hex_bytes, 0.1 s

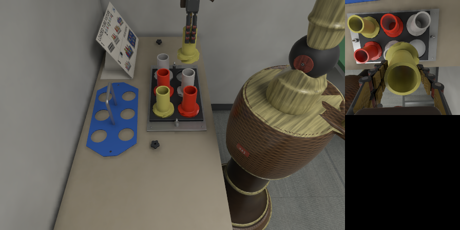R 82 557 935, 0 100 -1, -2 1 100, 64. Base. Camera 895, 1 77 64, 100 -1 0

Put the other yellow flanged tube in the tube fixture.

7F38E08AD800800800949800800800
